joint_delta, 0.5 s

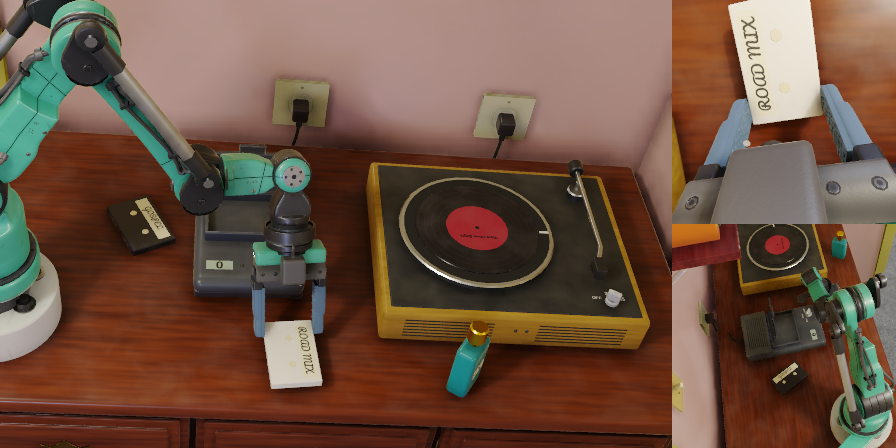R joints 25 37 149 -26 91 92, 258 -208 788, -20 -39 -90, -89 46 0, 55. Camera -224 -772 1658, 50 53 -69, 79 -60 11

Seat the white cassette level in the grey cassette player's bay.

R499410408499500501494
